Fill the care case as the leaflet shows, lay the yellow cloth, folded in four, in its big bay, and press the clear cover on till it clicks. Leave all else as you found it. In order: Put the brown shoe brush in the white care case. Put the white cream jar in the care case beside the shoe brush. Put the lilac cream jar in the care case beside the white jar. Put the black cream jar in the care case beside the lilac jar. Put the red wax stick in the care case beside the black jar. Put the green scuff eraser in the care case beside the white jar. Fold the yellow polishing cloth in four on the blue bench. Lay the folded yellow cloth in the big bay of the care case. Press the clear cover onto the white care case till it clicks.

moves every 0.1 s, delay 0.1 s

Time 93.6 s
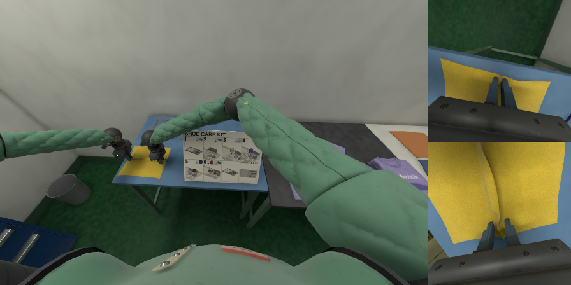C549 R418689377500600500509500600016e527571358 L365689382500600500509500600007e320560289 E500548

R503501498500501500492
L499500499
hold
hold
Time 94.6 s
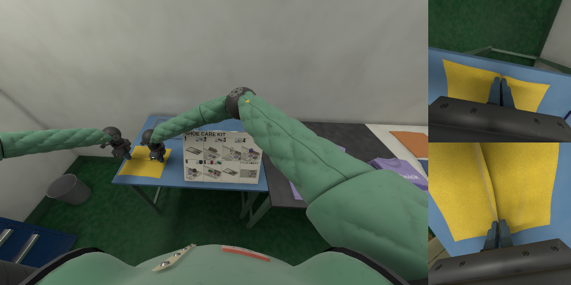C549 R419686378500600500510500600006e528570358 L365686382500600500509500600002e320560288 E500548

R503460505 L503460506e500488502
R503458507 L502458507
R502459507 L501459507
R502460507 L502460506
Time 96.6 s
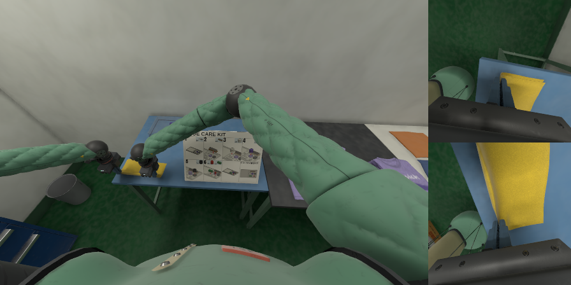C549 R417685348499600499510501600002e528568359 L363685353500600500509500600002e311556264 E500548

R501502496 L501501496
hold
hold
R501498499500500500523 L501498499500500500522
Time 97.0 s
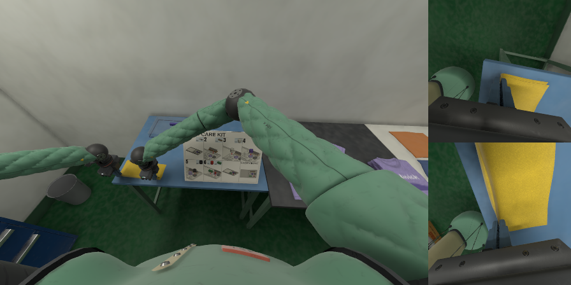C549 R416687346499600500510501600002e528571359 L363687351500600500509500600002e311557263 E500548

hold
R501499499
hold
hold
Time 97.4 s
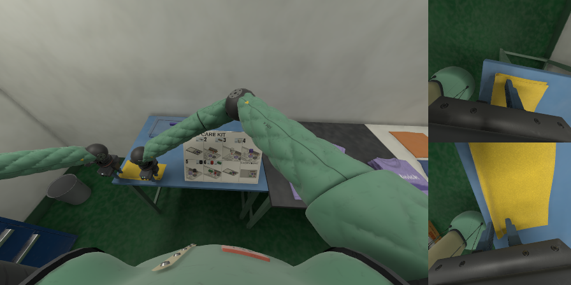C549 R416687346499600499510501600025e528571359 L363687351500600500509500600024e311557263 E500548

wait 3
R500487494 L501488492
R501475488 L501478486500501500503
R508466484 L505474488500508500500
R518464482500500500503 L512475495500516500507
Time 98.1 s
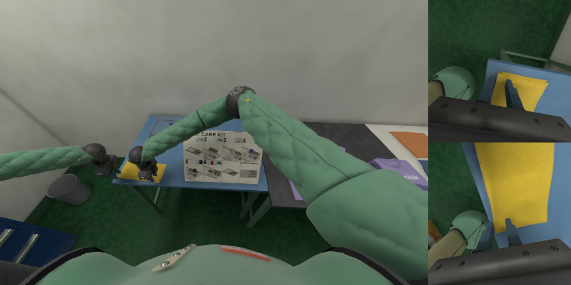C549 R416682344499600500510501600025e529568359 L363682348500600500509500600024e309555258 E500548

R533470485 L517480504500523500500
R547480488500500500506 L519486510500529501503
R555484489 L521489513500532501500
R558485489500500499504e543482507 L521490513500533500504
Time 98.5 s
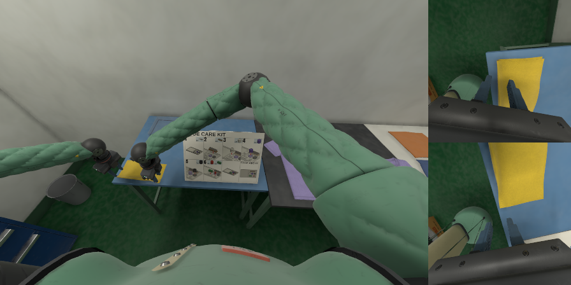C548 R429669338499600500510500600031e541558364 L369674350500600500541500591034e310555259 E500548

R557485488e542483505 L520492512500532500500e506498525
R557484488500500499503e545484503 L520493511500532500504e507496528
R556485488e546487501 L522495511500532500500
R557487488499500500503 L523497511500532500504
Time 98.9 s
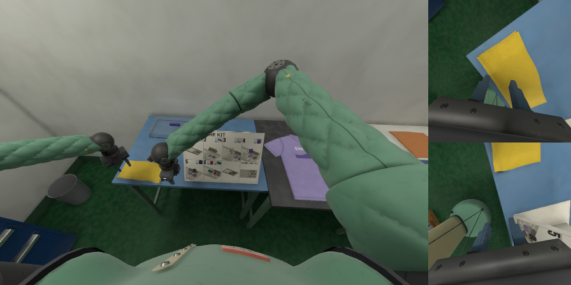C549 R453663333499600500510500600038e561549365 L377671355500600500580500561042e311554267 E500548

R557491488 L523500510500532500500
R554495488e543491495 L523502509500532500504
R552500487500500499500e537492494 L521503508500530500500
R548504487500500499504e536499493 L518504507500526500500
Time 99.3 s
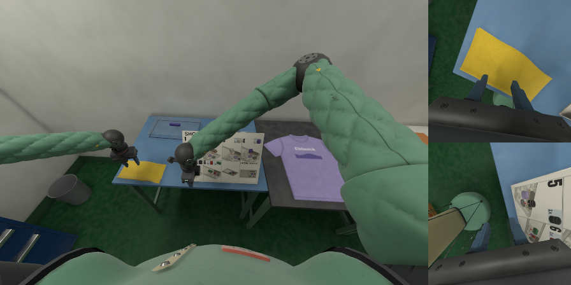C549 R477659328499600500510500600041e582544364 L386672360500600500599500516050e314554277 E500548

R537506489e529503494 L511502503500515500500
R527506491
R514503495
hold
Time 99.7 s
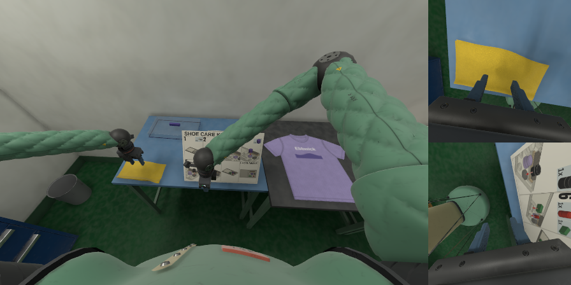C549 R493662323499600500510500600045e595544361 L391673362500600500600500491050e316554283 E500548

hold
hold
L501511497500501500500
L500524494
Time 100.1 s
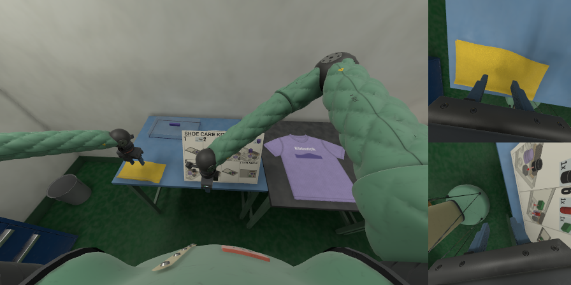C549 R494662323500600500510500600045e597544361 L391673362500600500600500491050e316554283 E500548

L500530494501501500500e506510513
L500528495501501500500e508509516
L500522497
L500514498
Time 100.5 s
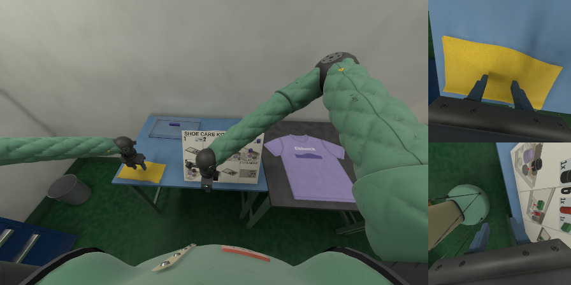C549 R494662323500600500510500600045e597544360 L390685360500600500599500489050e318558286 E500548

L501506499
hold
hold
R501499499
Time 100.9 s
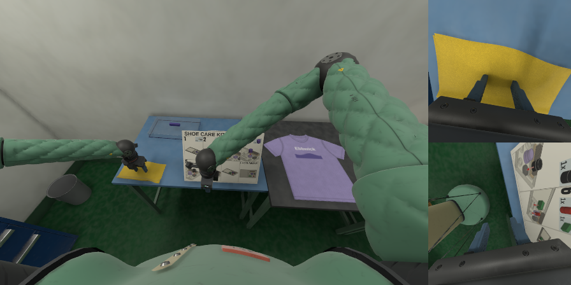C549 R494662323500600500510500600045e597544361 L390689361500600500599500489050e318559288 E500548

L501500499500501500490
L501501498
L501501498500500500490
L501501497500499500490
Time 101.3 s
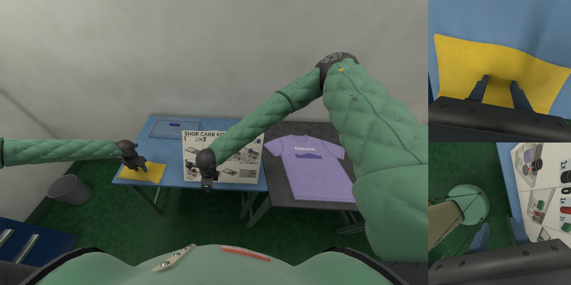C549 R494662323500600500510500600045e596544361 L390689361500600500599500489041e318559288 E500548

L501501497500500500490
L500501497500500500490
L500501497500500500490
L500501498500500500490
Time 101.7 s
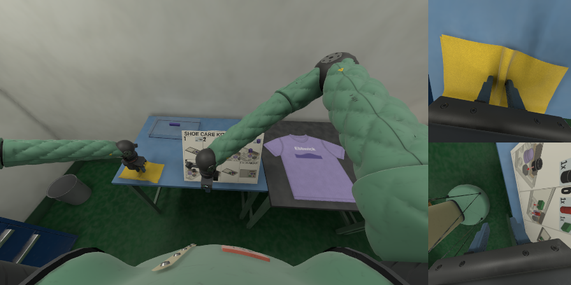C549 R494662323500600500510500600045e596544361 L390689360500600500599500489022e318559287 E500548

L501501499500500500490
L501501499500500500490
L501501500500500500494
L501501500500500500494
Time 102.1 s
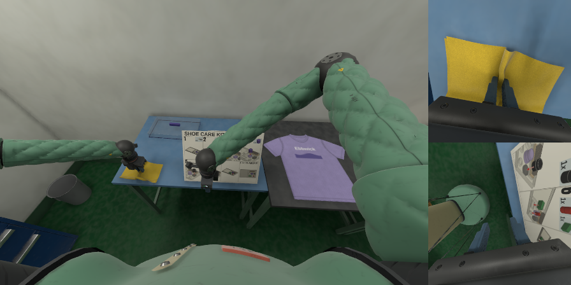C548 R494662324500600500510500600045e596544361 L390689360500600500599500489010e318559287 E500548

L501501500500500500495
L501501500500500500495
L501501500500500500495
L501501499
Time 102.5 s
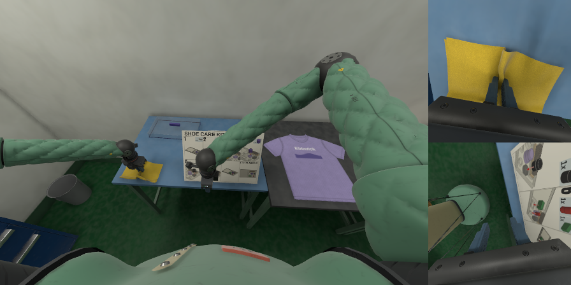C548 R494662324500600500510500600045e596544361 L390689361500600500599500489009e318559288 E500548

hold
hold
L501488498
L501474498
L501463498
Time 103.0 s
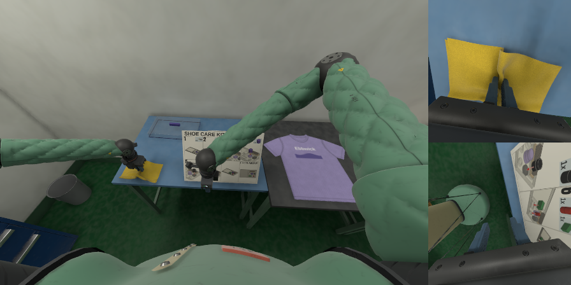C549 R494662323500600500510500600045e597544360 L390686360500600500599500489009e318559286 E500548

L501459498e495486491
L501458498e496487492
L501458499e497489493
L501459499e497492492
